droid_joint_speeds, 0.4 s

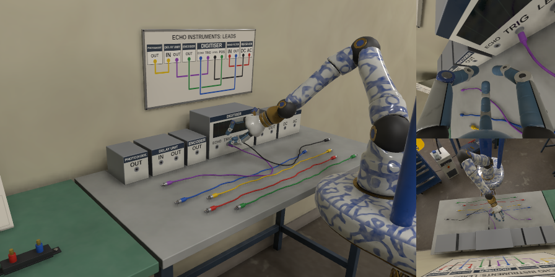R joints 46 47 54 120 -2 -17 134, 632 82 978, 72 40 -57, -49 -29 -82, 29, tips 0 -23 146, 19 11 146, -19 11 146. Torso joints 568. Base. Camera -330 1025 1435, 72 -61 -33, -64 -77 2

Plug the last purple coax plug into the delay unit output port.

[-0.32, 0.26, 0.12, -0.28, -0.15, 0.36, -0.23, 0.79, 0.000, 0.000, 0.000, 0.000, 0.000, 0.000, 0.000, 0.000, 0.000, 0.000, 0.000, 0.000, 0.000]
